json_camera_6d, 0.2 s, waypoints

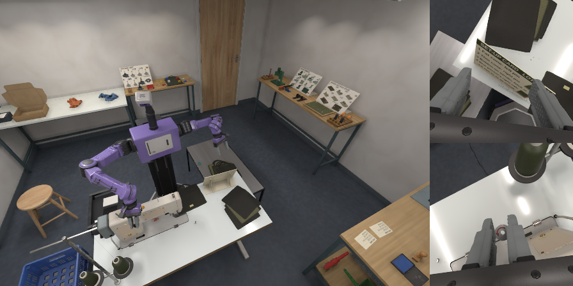R -444 457 1038, 5 96 28, -99 9 -12, 19. L 61 61 1431, 29 88 37, -70 46 -54, 80. Base. Camera 1359, 1 -75 -66
{"right": {"position": [-0.444, 0.457, 1.038], "rotation": [0.135, 0.274, -0.952, -0.989, 0.088, -0.115], "gripper": 0.019}, "left": {"position": [0.061, 0.061, 1.431], "rotation": [0.651, 0.102, -0.752, -0.701, 0.462, -0.543], "gripper": 0.080}, "base": [0.000, 0.000, 0.000]}

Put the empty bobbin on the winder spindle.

{"right": {"position": [-0.443, 0.457, 1.038], "rotation": [0.136, 0.274, -0.952, -0.989, 0.086, -0.116], "gripper": 0.000}, "left": {"position": [0.062, 0.061, 1.432], "rotation": [0.651, 0.101, -0.752, -0.701, 0.461, -0.544], "gripper": 0.080}, "base": [-0.005, 0.000, -0.071]}
